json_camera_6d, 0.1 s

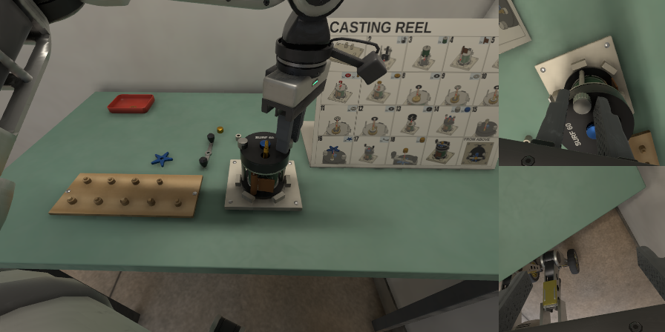R 465 4 176, 0 70 71, 93 26 -26, 110. L 67 -45 364, 0 71 71, -58 57 -57, 27. Base. Head 22 45. Camera 1203, 0 -70 -71
{"right": {"position": [0.465, 0.004, 0.176], "rotation": [0.371, -0.660, 0.654, 0.929, 0.264, -0.261], "gripper": 0.110}, "left": {"position": [0.067, -0.045, 0.364], "rotation": [0.812, 0.415, -0.411, -0.584, 0.574, -0.574], "gripper": 0.027}, "base": [0.000, 0.000, 0.000], "head": [0.379, 0.790]}

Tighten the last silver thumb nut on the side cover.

{"right": {"position": [0.465, 0.004, 0.176], "rotation": [0.371, -0.660, 0.653, 0.929, 0.264, -0.261], "gripper": 0.110}, "left": {"position": [0.067, -0.046, 0.364], "rotation": [0.947, 0.228, -0.226, -0.321, 0.670, -0.669], "gripper": 0.027}, "base": [0.000, 0.000, 0.000], "head": [0.379, 0.790]}
